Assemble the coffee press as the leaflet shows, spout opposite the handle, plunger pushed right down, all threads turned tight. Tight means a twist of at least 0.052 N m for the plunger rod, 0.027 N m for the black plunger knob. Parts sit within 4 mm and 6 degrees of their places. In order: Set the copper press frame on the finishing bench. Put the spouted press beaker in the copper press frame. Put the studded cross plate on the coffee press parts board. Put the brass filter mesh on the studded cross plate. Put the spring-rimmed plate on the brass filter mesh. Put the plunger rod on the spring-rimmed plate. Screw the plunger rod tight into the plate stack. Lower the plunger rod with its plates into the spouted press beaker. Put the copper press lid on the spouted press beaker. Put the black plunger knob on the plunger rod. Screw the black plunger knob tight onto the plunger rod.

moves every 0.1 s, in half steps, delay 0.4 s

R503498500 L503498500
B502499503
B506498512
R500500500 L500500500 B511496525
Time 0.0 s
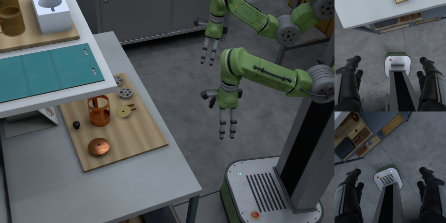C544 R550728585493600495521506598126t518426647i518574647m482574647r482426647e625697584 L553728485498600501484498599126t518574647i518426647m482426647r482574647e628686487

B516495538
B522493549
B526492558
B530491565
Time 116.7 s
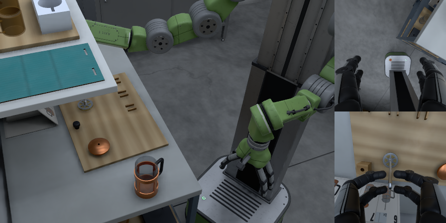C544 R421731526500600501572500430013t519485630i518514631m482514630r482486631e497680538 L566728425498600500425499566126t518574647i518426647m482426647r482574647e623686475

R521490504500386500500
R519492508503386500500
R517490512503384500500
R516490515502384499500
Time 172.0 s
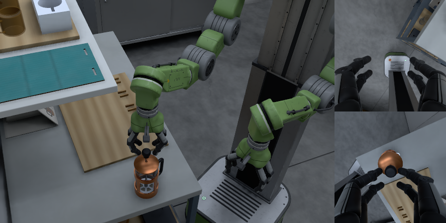C544 R489715439500600500401500488033t519476647i518525647m482523646r482477646e528679501 L564728426497600499420498560086t518551646i518449647m482449647r482551647e622688475

R493498488500386500500 L459498519494450505500
R496496485498386501500 L459496519492450506500
R498496484498384501500 L457498520491450504500
R502498486500386500500 L457498520494450505500
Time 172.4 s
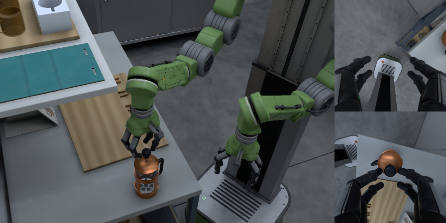C544 R486715438500600500444501417032t519476647i518524647m482524646r482476646e526674499 L554728430497600492403499525086t518551646i518449647m482449647r482551647e618691475

R508498487500386500500 L459498519495450506500
R510498487498386501500 L459498519496450508500
R514498489498386501500 L460498517497452512500
R517498492500386500500 L465498517500454517500
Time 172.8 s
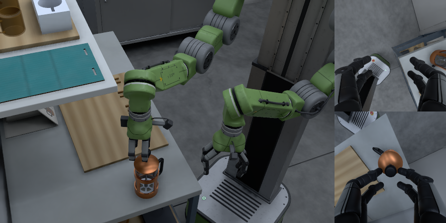C544 R485715434500600500516500401032t519476647i518524647m482524646r482476646e526669497 L546728433498599485400497493086t518551646i518449647m482449647r482551647e612692474

R518498494501384502500e508470497 L468496514504456525500
R519498498501386502500e510468503 L471496512507460530500
R521498502500386500500e509478506 L474496509509464536500e502518499
R521498504500386500500 L477496510510468540500
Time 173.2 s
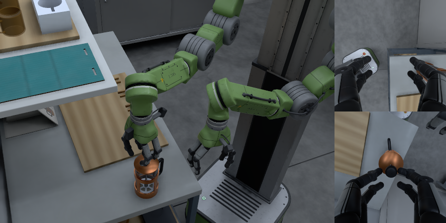C544 R487715431500600500585500447032t519476647i518524647m482524646r482476646e527665497 L537728436497598482410490457086t518551646i518449647m482449647r482551647e606694474

R517496510500386500500 L480498510511470542500
R516500515500384500500 L482500509511470542500
R514498515500384500500 L480498507511470542500
R510498517500386500500 L480500507511470542500
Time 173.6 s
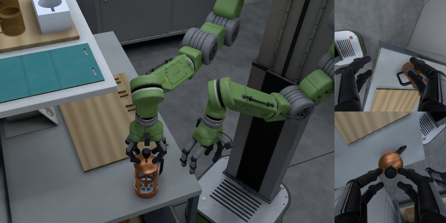C544 R491715431500600500592500538032t519476647i518524647m482524646r482476646e529660498 L529727439477596485433473431086t518551646i518449647m482449647r482551647e609699475

R506498518500386500500e502528509 L479500508511470542500e527512509
R502498519500386500500 L480500510511470542500
R497500520501386502500e499514508 L480500510510470543500e534510515
R496498518501388502500 L480498510510470543500
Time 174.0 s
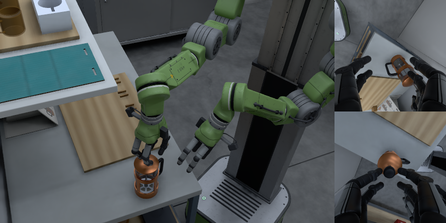C544 R494715434500600500531500595032t519476647i518524647m482524646r482476646e532658501 L524727440452587485461463416086t518551646i518449647m482449647r482551647e618705478

R495498514500408500500 L480500510510470543500
R496498511500434500500 L480502510510470543500
R496500505500464500500e496510498 L477502510511470542500e524504509
R500500503 L477502510510470540500
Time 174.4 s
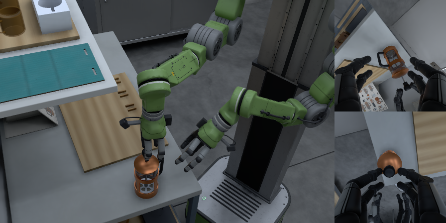C544 R493715437500600500459500591032t519476647i518524647m482524646r482476646e532661504 L519727441435574480488463408086t518551646i518449647m482449647r482551647e627709482

L478502511509470541500
L478502511510470543500
L477500512510470543500
L473502511510472540500
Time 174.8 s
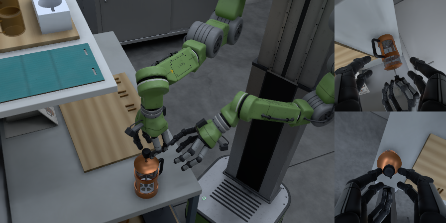C544 R492715439500600500426500567032t519476647i518524647m482524646r482476646e532662504 L513726443422554469519473406086t518551646i518449647m482449647r482551647e634711485

L459506496508478534500
L444510479507484525500
L441512469505490514500
L446514465
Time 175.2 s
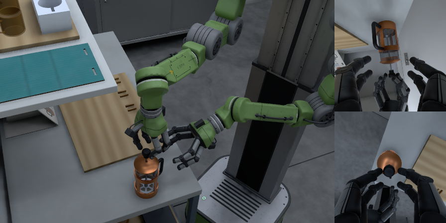C544 R492714439500600500426500567032t519476647i518524647m482524646r482476646e532662504 L508726444418533453546489412086t518551646i518449647m482449647r482551647e635712485

L456512468
L468508477
L485504486500500500500
hold
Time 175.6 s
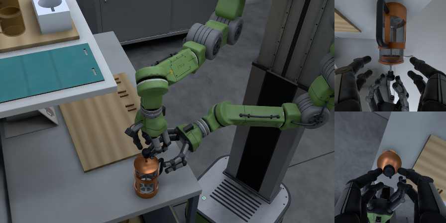C544 R492715439500600500426500567032t519476647i518524647m482524646r482476646e532662504 L496728440419522446555500417086t518551646i518449647m482449647r482551647e622712483

hold
hold
hold
hold
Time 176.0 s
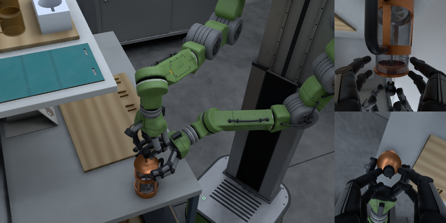C544 R492715439500600500426500567032t519476647i518524647m482524646r482476646e532662504 L490730435419522446555500417086t518551646i518449647m482449647r482551647e617712482

hold
L504496502
hold
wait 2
Rt499503500i500497500m500498500r500502500 L500500500t500497500i500502500m500502500r500498500
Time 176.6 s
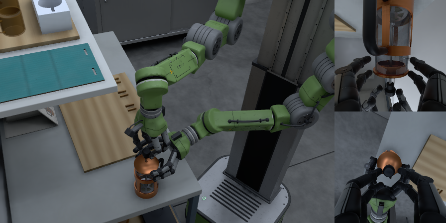C544 R492715439500600500426500567032t519476647i518524647m482524646r482476646e532662504 L490730435419522446555500417086t518551646i518449647m482449647r482551647e617712482

Rt499508500i500491500m500492500r500508500 Lt500491500i500508500m500508500r500492500
Rt500503499i500495499m500496499r500504499 Lt500488500i500512500m500512500r500488500
Rt500510496i500485494m500485495r500515495 Lt500499500i500504500m500504500r500496500
Rt500519491i500472486m500474487r500526487 Lt500492500i500515499m500515499r500485499
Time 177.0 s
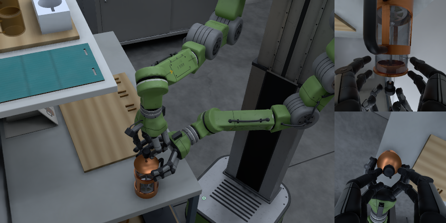C544 R492715439500600500426500567031t519476647i518524647m482523646r482477646e532662504 L490730435419522446555500417085t518550646i518449647m482449647r482551647e617712482

Rt500526487i500465480m500468482r500532482 Lt500480497i500530494m500529494r500471494
Ri500466481m500479488r500521488 Lt500472494i500540489m500538489r500462489
R503502500t500527487i500464480m500478488r500522488 Lt500477496i500533492m500520495r500480495
R503506500500504500500 Lt500475495i500532492m500501501r500499501
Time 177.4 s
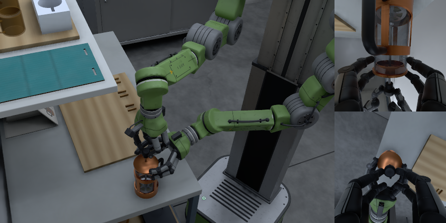C544 R492715439500600500426500567021t518481646i518518645m482507641r482493641e532662504 L490730435419522446555500417069t518543646i518458647m482460647r482540647e617712482

R504504499500524500500 Lt500481497i500524495m500480506r500520506
R508504497500548500500t500526488i500463480m500478487 Lt500485498i500519497m500478506r500523506
R510504493500578500500 Lt500488499i500515498m500482504r500518504
R509504488502602499500 Lt500490500i500512499m500490502r500510502
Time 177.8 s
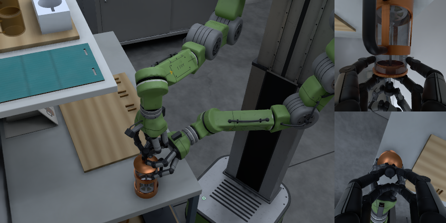C544 R492715438500600500428500570020t518482645i518518645m482505641r482495641e532662504 L490730435419522446555500417066t519541646i518460647m482487642r482513642e617712482

R506504485502612499500 Lt500491500i500510499r500501500
R504504485500614500500 Lt500492499i500509499m500500499r500500499
R499504486500616500500 L501498502t500493499
R495504486499614498500 Li500509499r500501500
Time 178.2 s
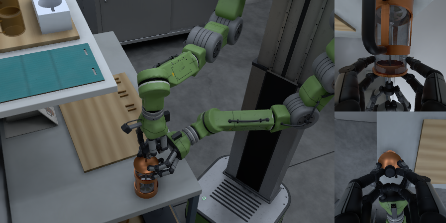C544 R494715436500600500471500596019t518482645i518518645m482505641r482495641e532665503 L490730435419522446555500417067t519542647i518459647m482468647r482532647e617712482

R492504489499616498500
R488504491500616500500 Lt500492499i500511499m500502500r500499500
R488504494500614500500 Lt500491499i500512499r500498500
R486504498499614498500
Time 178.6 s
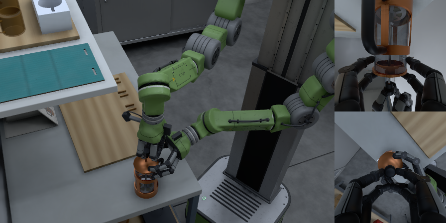C544 R493715432500600500561500579019t518482645i518518645m482505641r482495641e530669499 L490730435419522446555500417068t519542647i518458647m482467646r482532646e617712482

R483504500499616498500
R485504504500616500500 Lt500492499i500510499m500499500r500501500
R486504508500614500500 Lt500493499i500509499r500502500
R487504512500614500500 Lm500498500
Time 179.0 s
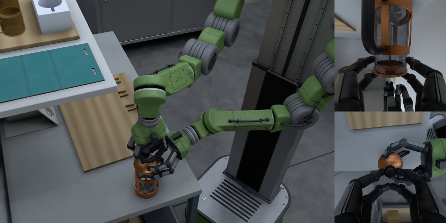C544 R490715431500600500598500518019t518482645i518518645m482505641r482495641e528671496 L490730435419522446555500417067t519541647i518458647m482468646r482531646e617712482

R489504516500614500500 Lr500502500
R490504517500616500500 Li501510499m500501500r500499500
R494504519500616500500e496514508 Lt500491499i501511499m500503500r500498500
R498504521500614500500e501504514 Li501513499m500504500r500497500e497498500
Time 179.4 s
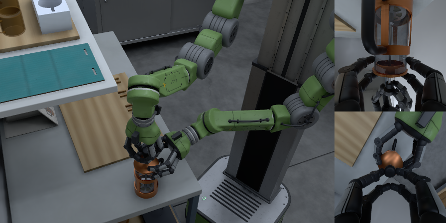C544 R486715432500600500579500438019t518482645i518518645m482505641r482495641e525674495 L490730435419522446555500417068t519542647i518458647m482467646r482532646e617712482

R503504520500614500500e505498516 Li501512499e497502500
R506504521500616500500e506500515 Li501511499m500501500r500499500
R510504520500616500500e509500516 Lt500492499i501509499m500498500r500502500e497498500
R513504518500614500500e510506513 Lt500493499i501508499m500497500r500503500
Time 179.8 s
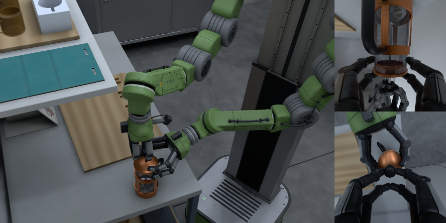C544 R485715435500600500506500400019t518482645i518518645m482505641r482495641e525676496 L490730435419522446555500417067t519542646i518458647m482469646r482531646e617711482

R515504514500614500500e510514510 Lt500494500i501507500
R517504510500610500500 Li501508500
R516504508500592500500 Lt500492500i501511499m500502500r500498500
R514504505502568499500 Lt500489499i501514498m500505499r500495499
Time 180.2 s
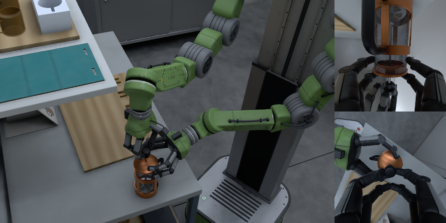C544 R486715439500600500423500437019t518482645i518518645m482505641r482495641e526676500 L490730435419522446555500417068t519542646i518458647m482467646r482532646e617711482

R508504504503536500500 Li501515498m500506499r500494499
R504504502501512502500 Li501514499m500504500r500497500
Lt500491499i501511499m500500501r500501500
Lt499492499i501510499m500497500r500503500
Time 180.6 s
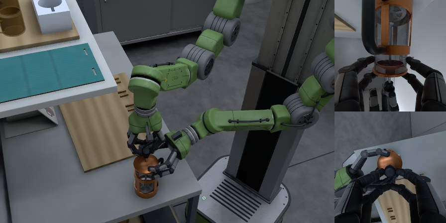C544 R489715440500600499401500488019t518482645i518518645m482505641r482495641e528680501 L490730435419522446555500417067t519542647i518459647m482468646r482531646e617712482

R501498502500500500500 Lt499493499i501508499m500497500r500504500
Li501508499
Li501509500
Li501509500r500501501
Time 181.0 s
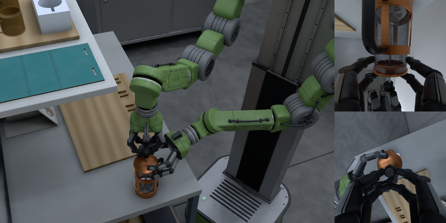C544 R489715440499600499400499493019t518482645i518518645m482505641r482495641e528680501 L490730435419522446555500417067t519542647i518459647m482469646r482530645e617712482

hold
Rt500518493i500474489m500485492r500515492 Lt500491499i501512499m500503500r500497500
Rt500504498i500493498m500497498r500503498 Lt500490499i501514498m500504499r500495499
Rt500499500i500501500m500502500r500498500
Rt500499500i500501500m500502500r500498500 Lt500491499i501511499m500501500r500499500
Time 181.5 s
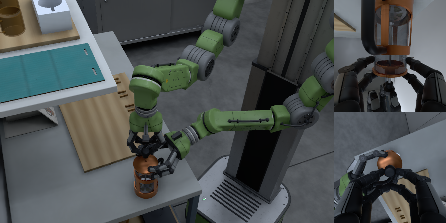C544 R489715440500600499400500493020t518482645i518518645m482505641r482495641e528680501 L490730435419522446555500417068t518541647i518458647m482467646r482534646e617712482

Rt500499500i500501500m500503500r500497500 Lt500492500i501509500m500498501r500502501
Rt500498500i500502500 Lt500493500m500497501r500503501
Rt500495500i500505500m500509502r500491502 Li501508499r500503500
Rt500495500i500505500m500513503r500487503 Lt500494499
Rt500497501m500513504r500487504 Lt500493499i500510499m500501500r500499500
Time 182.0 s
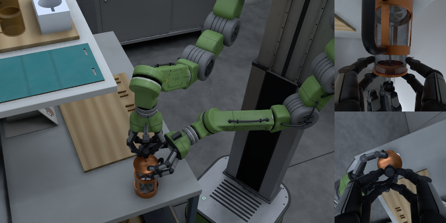C544 R489715440500600499400499493025t518480646i518520646m482508642r482492641e528680501 L490730435419522446555500417067t518541647i518458647m482468646r482531646e617712482

Rt500500501i500501501m500509503r500491503 Lt500491499i500512499m500504499r500497500
R501498502500494500500 Li500513499r500496500
R498496501502474499500 Li500512499m500502500r500498500
R496494501502448499500r500499501 Lt500492499i500510499m500499500r500501500
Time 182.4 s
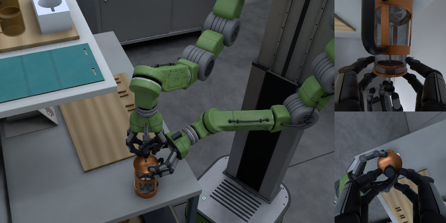C544 R489715439500600500400500493035t518475646i518525646m482520645r482480644e528680501 L490730435419522446555500417068t518541647i518458647m482467646r482533646e617712482

R492496499500418500500 Lt500493499i500509499m500498500r500502500
R488496494500398500500e493472498 Lt500494499i500508499m500497500r500503500e498500501
R488498491500390500500m500501501e495468494 Lr500503500
R492498489498390501500e495470494 Li500509500m500499500r500501500e497496500
